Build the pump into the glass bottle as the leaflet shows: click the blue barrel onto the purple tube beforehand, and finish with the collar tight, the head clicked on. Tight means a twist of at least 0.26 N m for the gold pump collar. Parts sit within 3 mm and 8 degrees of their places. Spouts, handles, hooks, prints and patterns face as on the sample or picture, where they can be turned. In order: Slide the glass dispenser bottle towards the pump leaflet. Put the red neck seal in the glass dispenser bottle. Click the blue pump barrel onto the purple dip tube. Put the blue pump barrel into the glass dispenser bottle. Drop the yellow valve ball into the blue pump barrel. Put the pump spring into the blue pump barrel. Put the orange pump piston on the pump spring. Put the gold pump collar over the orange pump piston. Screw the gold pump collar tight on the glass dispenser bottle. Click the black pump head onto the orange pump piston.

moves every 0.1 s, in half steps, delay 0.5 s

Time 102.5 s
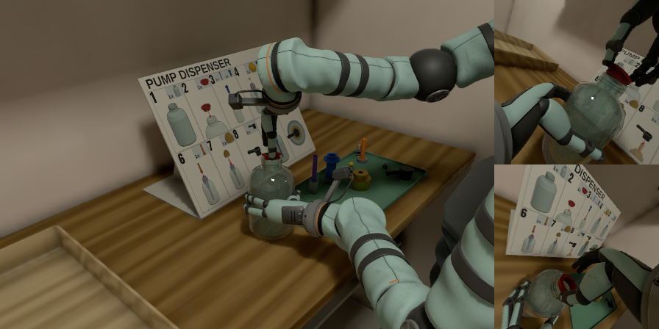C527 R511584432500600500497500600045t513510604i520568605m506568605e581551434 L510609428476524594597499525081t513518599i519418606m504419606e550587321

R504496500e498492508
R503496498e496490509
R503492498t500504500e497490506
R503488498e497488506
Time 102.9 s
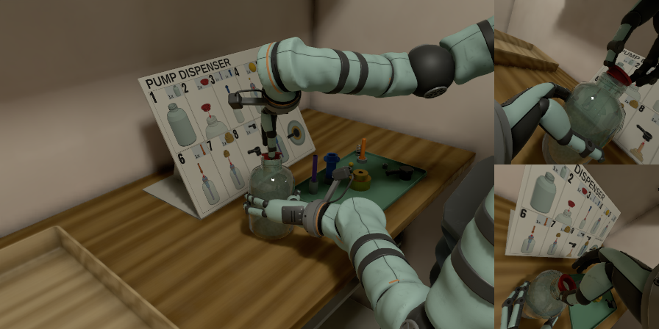C527 R511584432500600500497500600045t513510604i520568605m506568605e581549436 L510609428476524594597499525081t513518599i519418606m504419607e550587321

R503486501e496486509
R502488503e497488511
R502490503t500501500e498490508
Rt500499500
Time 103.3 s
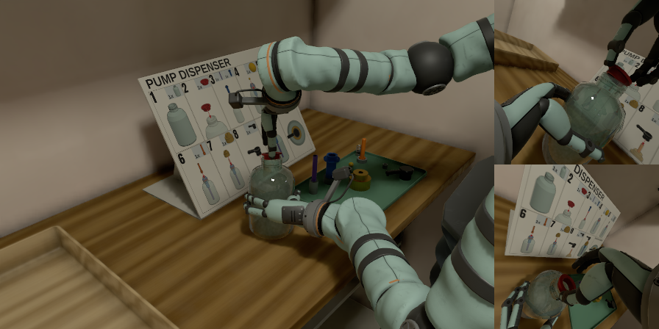C527 R511583432500600500497500600044t513511604i520568605m506568605e580548437 L510609428476524594597499525081t513518599i519418606m504419607e550587321

Rt500498500
hold
Rt500498500
R504498500
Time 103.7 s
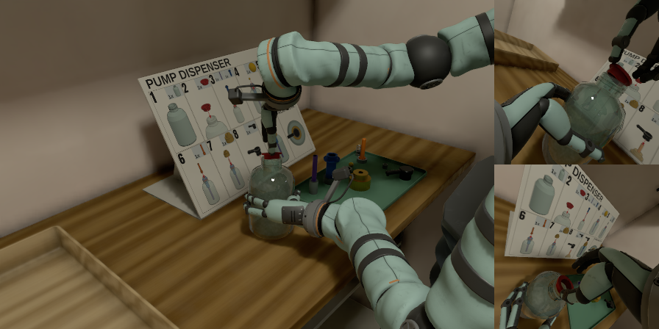C527 R511581433500600500497500600042t513513605i520568605m506568605e580545439 L510609428476524594597499525081t513518599i519418606m504419607e550587321

R506500499
R505502497
R505502497e500496504
R503502498e499492507
R503502498e497490506
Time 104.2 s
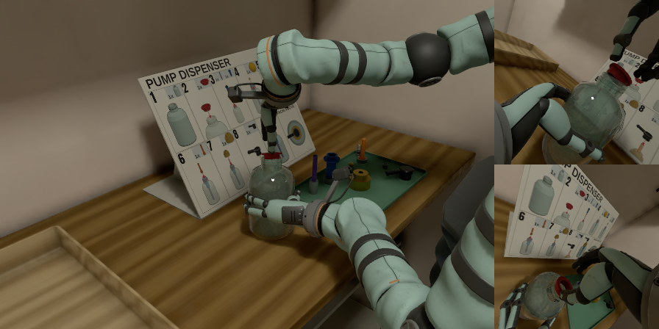C527 R511581433500600500497500600044t513512604i520568605m506568605e580545439 L510609428476524594597499525081t513518599i519418606m504419607e550587321

R503504496e500494504
R503504496
hold
hold
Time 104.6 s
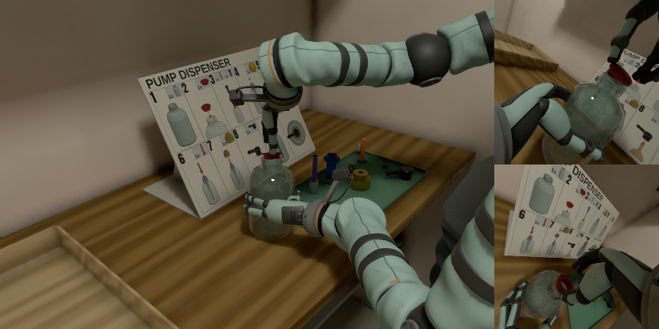C527 R511582432500600500497500600044t513511604i520568605m506568605e580545440 L510609428476524594597499525081t513518599i519418606m504419607e550587321

hold
R504494491t500506500i500494500m500494500e505518484
R505490488t500511500i500489500m500489500e506532469
R502486492t500502500i500499500m500499500e505526472
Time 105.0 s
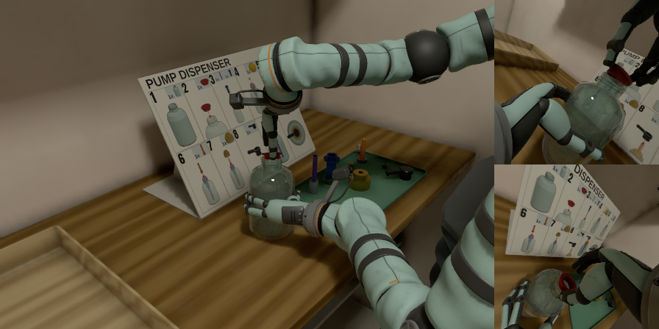C527 R511584432500600500497500600044t513511604i520568605m506568605e579544440 L510609428476524594597499525081t513518599i519418606m504419607e550587321

R501484497t500507499i500497499m500497499e501512481 Lt499493503i498512502m500507500
R502488499t500502500i500496500m500496500
R503494501t500504500i500495500m500495500
R504496503t500503500i500496500m500496500
Rt500504500
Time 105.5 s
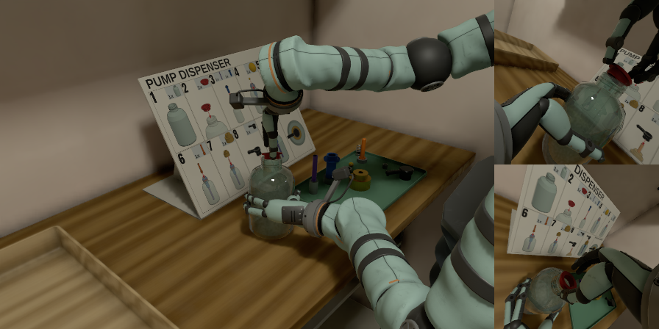C527 R511583430500600500497500600031t513517605i520561605m506561605e580549435 L510609428476524594597499525081t513518599i519418606m504419607e550587321

Rt501511498i499495499m500495499
R503498501t500501500i500499500m500499500
Rt500506498i500496499m500496499
R503498501t499496501i500501501m500501501e499492510
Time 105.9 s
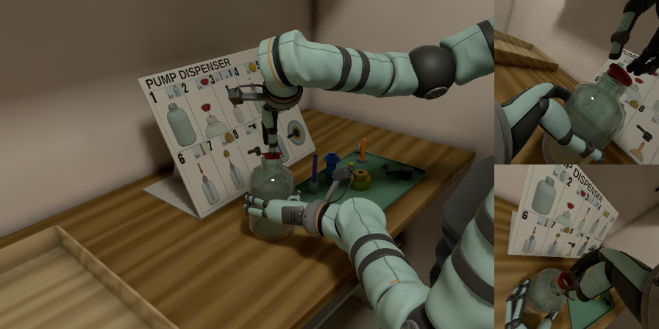C527 R511581430500600500497500600025t513520604i520558605m506558605e580549434 L510609428476524594597500525081t513518599i518418606m504419607e550587321

R503500501e497490511
R503502501i500502501e498492508
R502502499e499492507
R502502499e498492508
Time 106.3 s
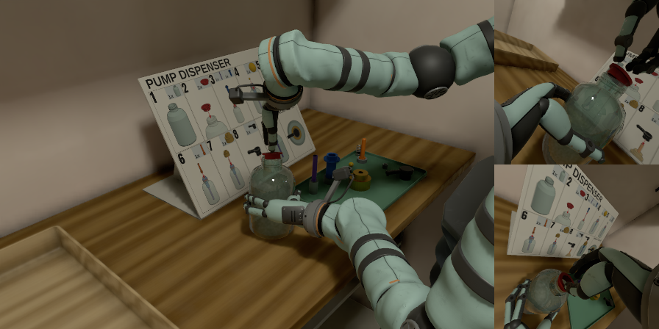C527 R511581430500600500497500600015t513527604i520555605m506555605e580549434 L510609428476524594597500525081t513518599i518418606m504419607e550587321

R503502498e498492508
R504504500t501499500e499494507
R503502501e500494504
R503500501
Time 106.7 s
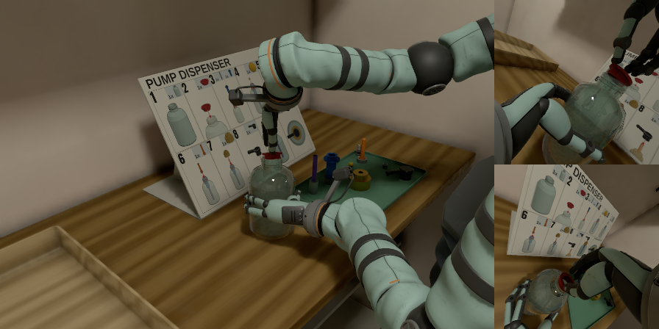C527 R511582430500600501497499600019t512524604i520556606m506556605e580548436 L510609428476524594597500525081t513518599i518418606m504419607e550587321

hold
Lt498492503i500512501m500506500
hold
hold
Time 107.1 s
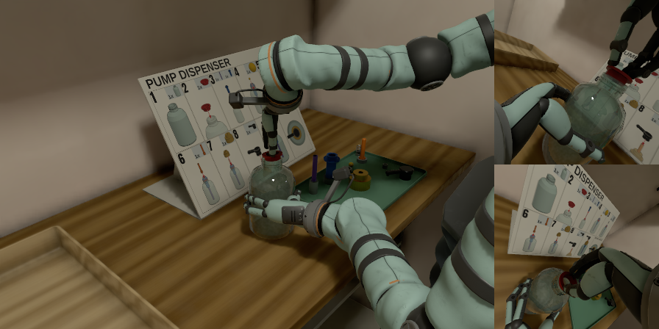C527 R511583430500600500497500600020t512523605i520556606m506556605e580546437 L510609428476524594597500525081t513518599i518418606m504419607e550587321

hold
R501498502e498490508
Re495484512
R501498502
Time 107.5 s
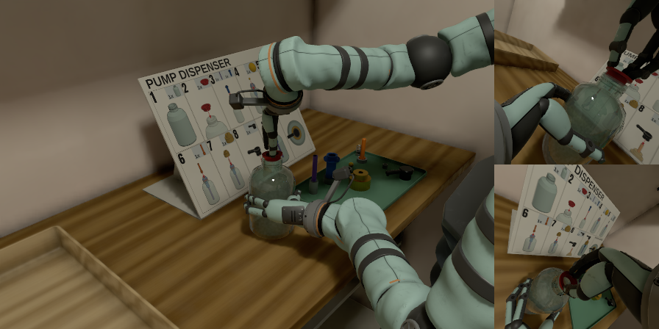C527 R511583430500600500497500600021t512522604i520556606m506556605e580546438 L510609428476524594597500525081t513518599i518419606m504419607e550587321

R501500502t502501500e497488506
R501502502e498486508
R503502501t502502500e498490505
R503502498e500494504
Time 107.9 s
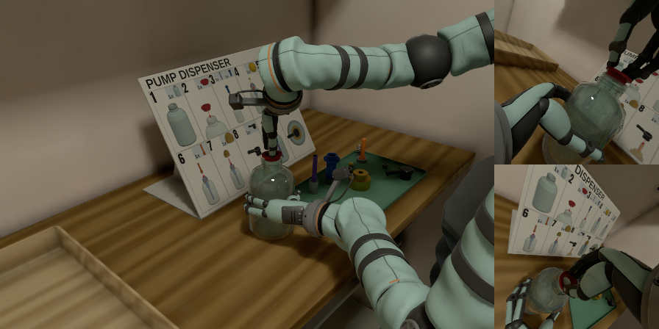C527 R511583430500600500497500600022t512522605i520556606m506556605e579544439 L510609428476524594597500525081t513518599i518419606m504419607e550587321

Rt501503500e499496503
hold
Rt501503500
Rt501503499
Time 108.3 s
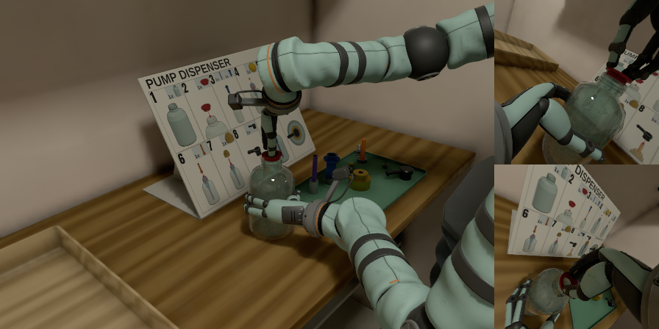C527 R511584431500600500497500600022t512521605i520556606m506556605e578542440 L510609428476524594597500525081t513518599i518419606m504419607e550587321

Rt501504499
R504504500
R504508500e499494503
R503512501e498490505
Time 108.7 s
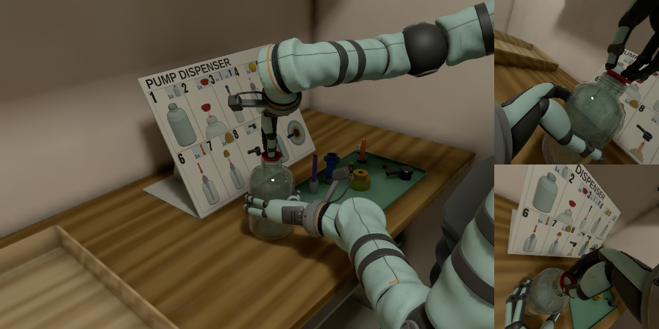C527 R511584430500600500497500600022t513521605i520556606m506556605e578541441 L510609428476524594597500525081t513518599i518419606m504419607e550587321

R503512501t500504499e499494503
R504512500
R504516500
Rm500502501
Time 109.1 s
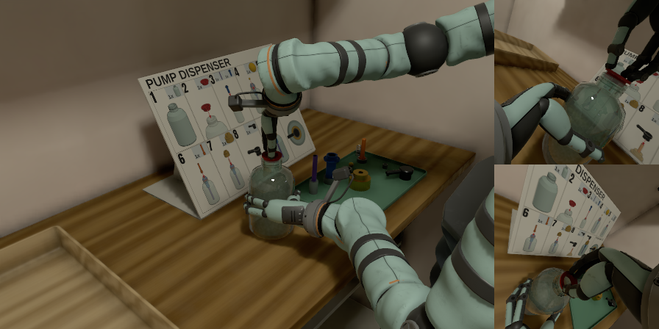C527 R511584430500600500497500600022t513522605i520556606m506556605e578541441 L510609428476524594597500525081t513518599i518419606m504419607e550587321

R503516501497500499500t499506499
hold
Ri500499500m500502502
R503514501t499502499i501503499m500506502
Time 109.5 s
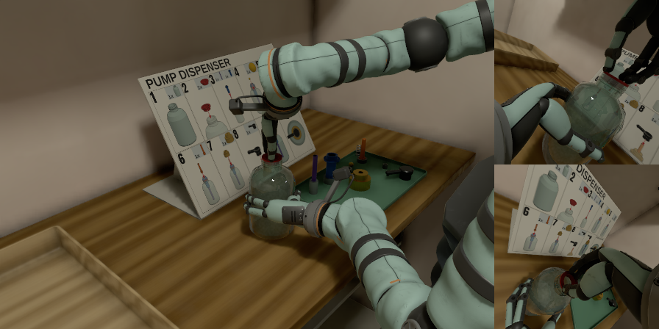C527 R511585430500600501497499600022t514521605i520556605m505555604e578539441 L510609428476524594597500525081t513518599i518419606m504419607e550587321

R503508501t499496499i501510499m499514502
R501500497t499488500i500518500m499522502
R501486493498498501500t499484500i500515500m499524501e507536480
R503478498i500507500m500521500e518566462
R509474504500500500500t500494500m501502499e516554463
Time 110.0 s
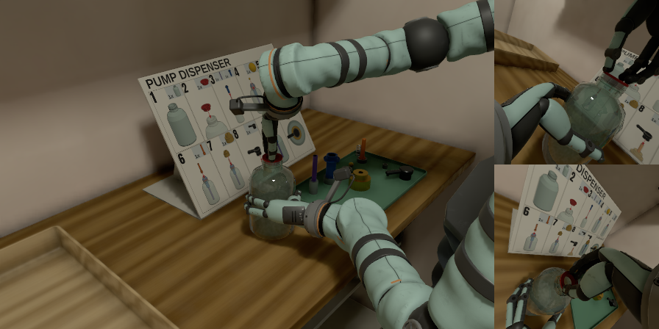C527 R511585430499600501497499600022t513521604i520556605m505555604e578539441 L511609428476524594597500525081t513518599i518419606m504419607e550587321

R512476509502498499500t501499500i500498500m501494500e513532482
R519488517503488501500m501491501e518518520
R525500528501478502500e529510552
R530510534500470500500
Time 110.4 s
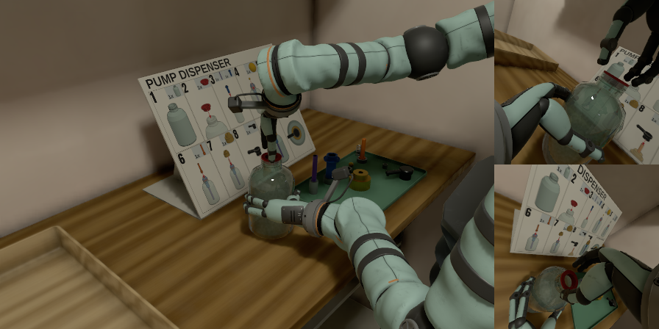C527 R511583430500600499496501600054t512509604i520573605m504578605e580546437 L510609428476524594597499525081t513518599i518419606m504419607e550587321

R536516540500466500500m500499500
R539520540500464500500
R536518540500464500500
R536518540499466498500
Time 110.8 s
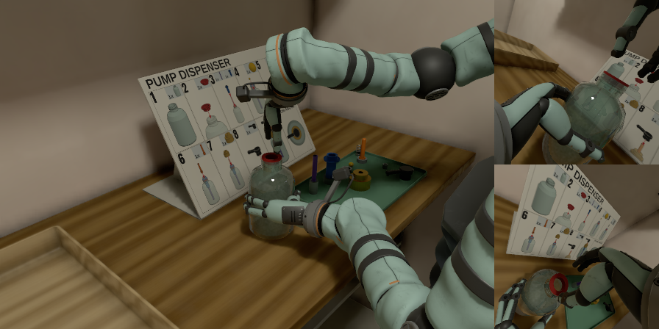C527 R513581433500600500490500599052t513508604i520571605m505573605e582551437 L510609428476524594597499525081t513518599i518419606m504419607e550587321

R536520540499466498500
R534520541500466500500
R534518541500466500500
R536518540500466500500
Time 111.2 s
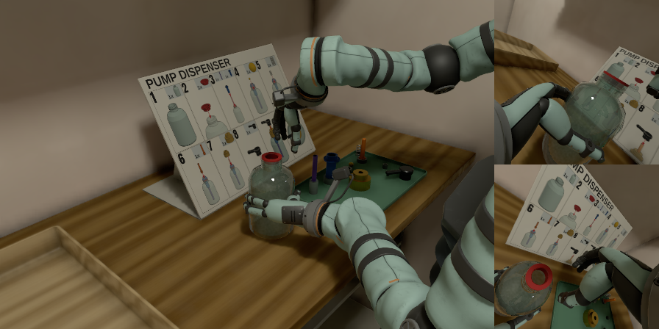C527 R522585442499600501461499592050t513508604i520571605m505571606e596553456 L510609428476524594597500525081t513518599i518419606m504419607e550587321

R536518540500466500500
R536518540497464499500
R535518538497464499500
R534520541500466500500e559476531
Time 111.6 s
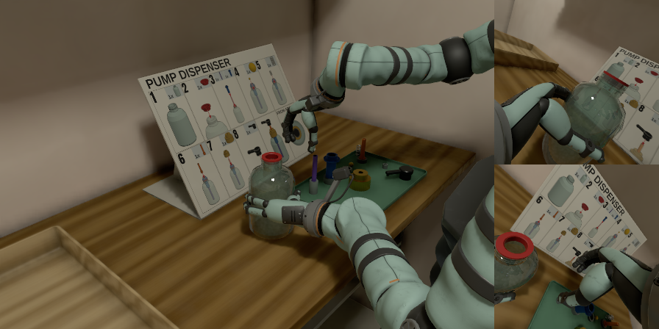C527 R528590450500600501440499580050t513508604i520571605m505571606e606552466 L510609428476524594597500525081t513518599i518419606m504419607e550587321

R533520539500466500500
R535518538500466500500
R535518538500466500500
R531518535500468500500
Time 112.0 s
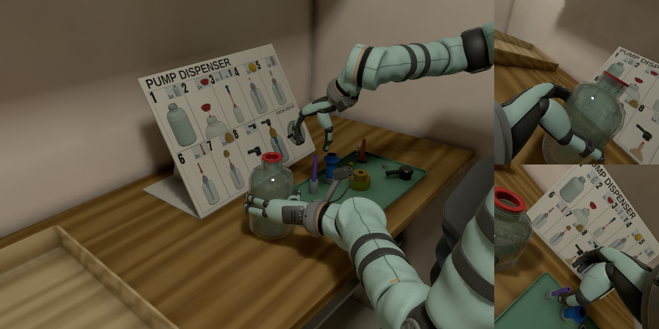C527 R537595461500600500419500558050t513508604i520571605m505571606e625549477 L510609428476524594597500525081t513518599i518419606m504419607e550587321

R527514531500472500500
R519508522500480500500
R512504514500488500500
R506500506500494500500
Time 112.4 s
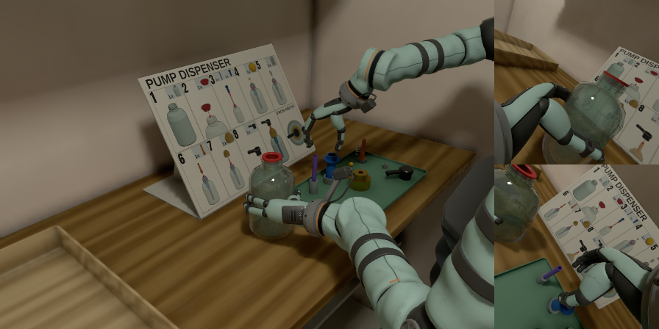C527 R545600470500600500406500535050t513508604i520571605m505571606e637543482 L510609428476524594597500525081t513518599i518419606m504419607e550587321

R502498499
hold
hold
hold
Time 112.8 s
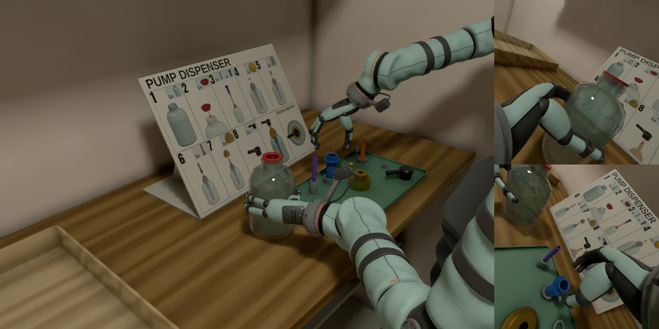C527 R549603475500600500402500520050t513508604i520571605m505571606e641540484 L510609428476524594597500525081t513518599i518419606m504419607e550587321

hold
R500498496
R499498494
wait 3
R499502498t500506501i500494501m500495500
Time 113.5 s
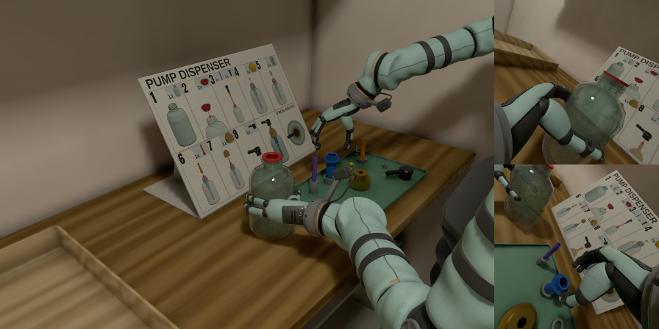C527 R549603476500600500402500519050t513508604i520571605m505571606e642540484 L510609428476524594597500525081t513518599i518419606m504419607e550587321

R499510498
R502518499i500495500m500495499 Lt500493503m499507500
R502522499t500504500i500495500m500494500
R501518497t500504500i500494500m500495500
R501514497t500504499m500495500
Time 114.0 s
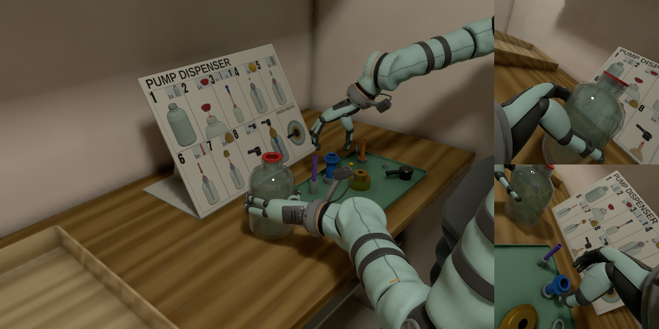C527 R549604475500600500402500519049t513509604i520570605m505570606e642540484 L510609428476524594597500525081t513518599i518419606m504419607e550587321

Rt500505500i500494500m500495500
Rt499500500i500494500m500495500
Ri500499500m500495500
Rt500508499i499496499m500497499
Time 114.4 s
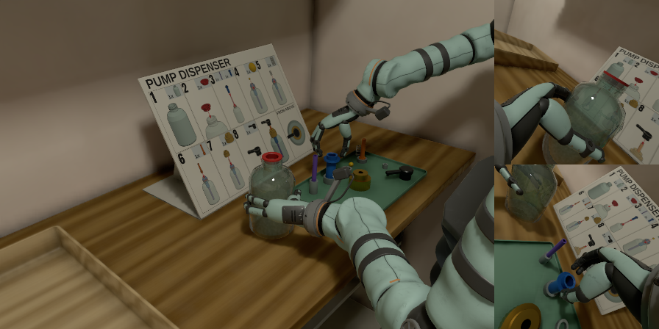C527 R549608476500600500402500519037t513514605i520564605m505564605e642542483 L510609428476524594597500525081t513518599i518419606m504419607e550587321

Rt501510498m500499499
Rt501511498i499496499m500498499
Rt501508499i499495499m500496499
Rm500496499
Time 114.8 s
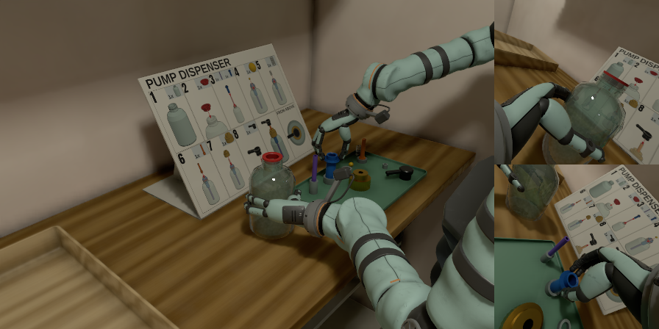C527 R549609475500600500402500519031t513515605i521558606m505559606e641543482 L511609428476524594597500525081t513518599i518419606m504419607e550587321

hold
Rt500507499i500496499m500496499 Lt498493502
R501500497t500508498i500496499
R501488497t500510498m500495499
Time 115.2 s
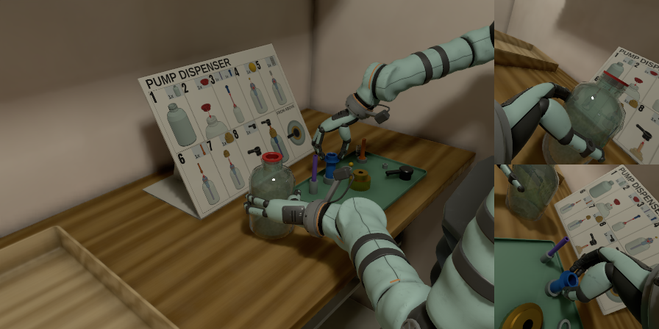C527 R549609475500600500402500519027t513518604i520558606m505559605e641543482 L510609428476524594597500525081t513517599i518419606m504419607e550587321

R501472497
R501444497t501511498i499494499m499494498
R496420493t501512497m499493497
R482410480t502513496i499493498
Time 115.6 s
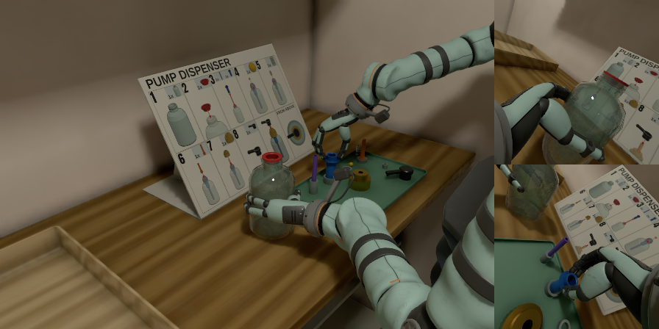C527 R549609475500600500402500519024t513520604i520555605m506557605e641543482 L510609428476524594597500525081t513517599i518418606m504419607e550587321

R470412466t502515496m500492497
R458432453
R450456448t502517496i499492498m500491497
R461478460t502518495
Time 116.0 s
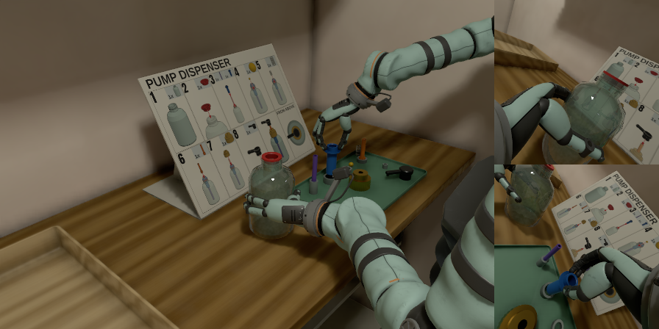C527 R548598475500600500402500519023t512520604i520555605m505558605e642537485 L510609428476524594597500525081t513517599i518418606m504419607e550587321

R479494475t502519494i499491497m499490496
R493498488
R500498496t503521494i499490497m499489496
hold
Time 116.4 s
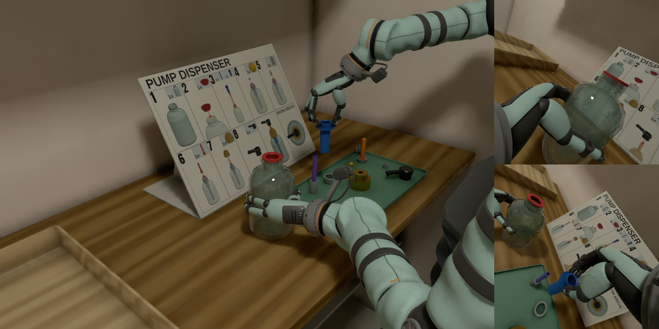C527 R540584466500600500402500519023t512520604i520555605m506557605e632533485 L510609428476524594597500525081t513517599i518418606m504419607e550587321

hold
R500504496
R500512496
R499512498
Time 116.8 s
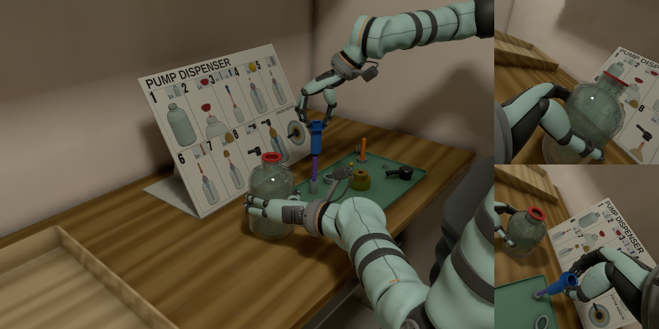C527 R537583463500600500402500519023t512520604i520555605m505558606e629533485 L510609428476524594597500525081t513517599i518418606m504419607e550587321

R500508500
R502508499
R502510499
R501516502
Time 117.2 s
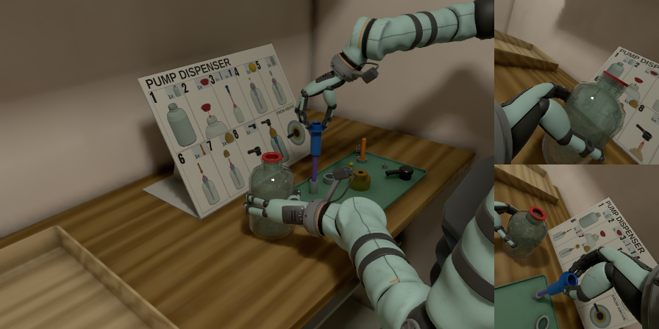C527 R536585463500600500402500519023t512521604i520555605m505558606e629535484 L510609428476524594597500525081t513517599i518418606m504419607e550587321

R501520502e499504498
R503522501
R502526503
R502528503
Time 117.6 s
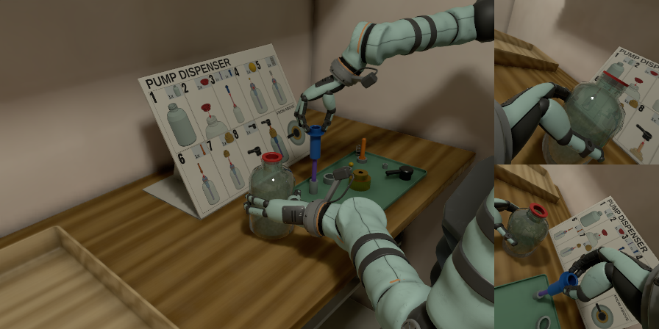C527 R536587463500600501402500519023t511521604i520555605m505558606e629536484 L510609428476524594597500525081t513517599i518418606m504419607e550587321

hold
hold
R502530503
hold
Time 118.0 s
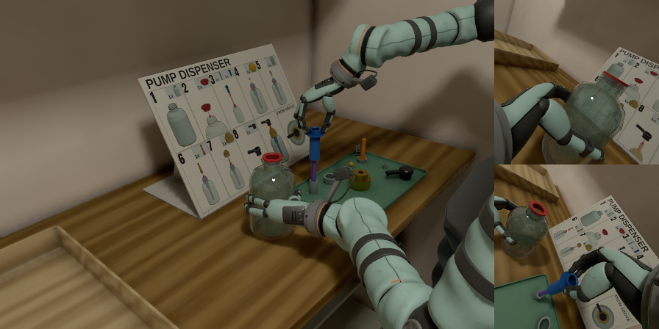C527 R536587463499600501402499519023t511521604i521554605m505558606e628535484 L511608427476524594597500525081t513517599i518418606m503419607e550587321

hold
R502532503
R502534503
hold
hold
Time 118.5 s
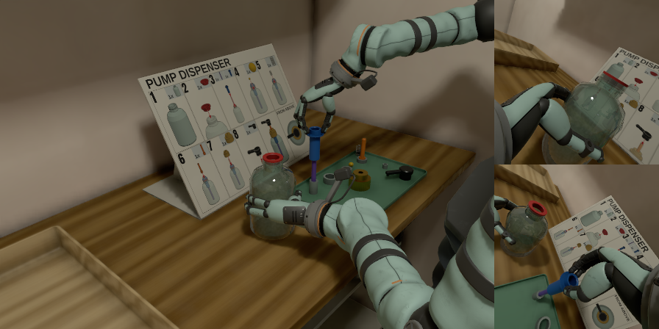C527 R536587463499600501402499519023t511521604i521554605m505558606e628535484 L511608427476524594597500525081t512517599i518418606m503419607e550587321

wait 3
R504516500
R505498497
R502492499
R502486499
R503476496
R503464494
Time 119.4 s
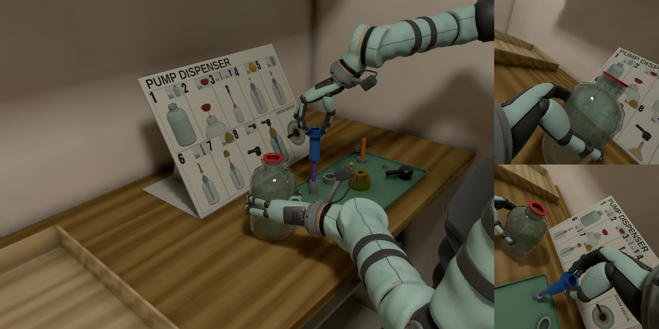C527 R537587462500600501402499519023t511520604i521554605m505558605e628535484 L511608427476524594597500525081t512517599i518418606m503419607e550587321

R503444496
R501422497
R495408491
R488404482
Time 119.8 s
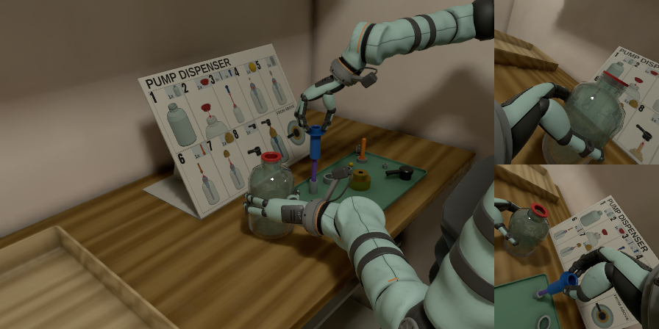C527 R537586463500600500402500519023t511521604i521555605m505558606e629534484 L510609428476524594597500525081t513517599i518418606m504419607e550587321

R474410466
R463422450
R452438435
R446452427
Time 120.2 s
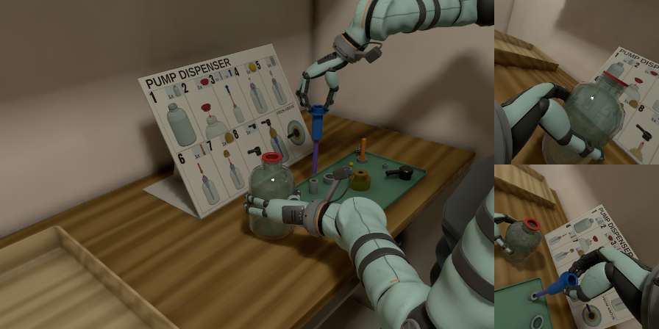C527 R536569462500600500402500519023t512521604i521555605m505558606e628524487 L510609428476524594597500525081t513517599i518418606m503419607e550587321

R443460422
R444464424
R448466428498498501500
R456472438
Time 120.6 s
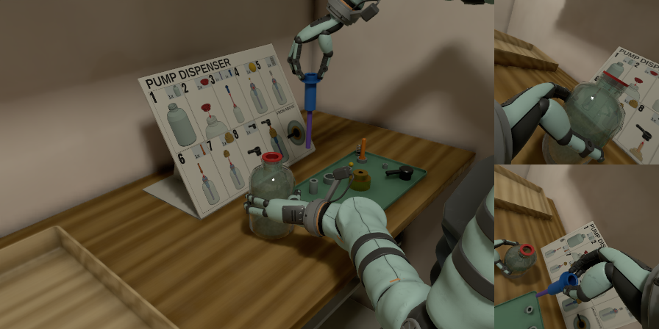C527 R528552452500600500402500519023t512521604i521555605m505558606e616515484 L510609428476524594597500525081t513517599i518418606m503419607e550587321

R471488457
R486504478
R496506493
hold
